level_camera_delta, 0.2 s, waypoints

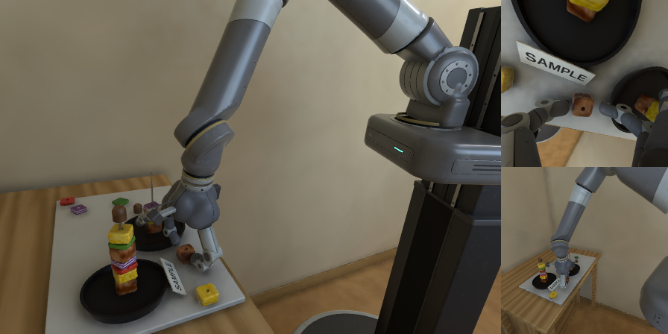R -112 415 569, -15 98 13, -75 -20 63, 47, tips 0 -36 157, 30 124 157, 0 34 160, -30 124 157. Base. Camera 443, 2 35 94, 100 -7 0

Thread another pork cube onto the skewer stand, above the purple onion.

R500500500500500500484t500511500i500500500m500488500r500500499 B500500500
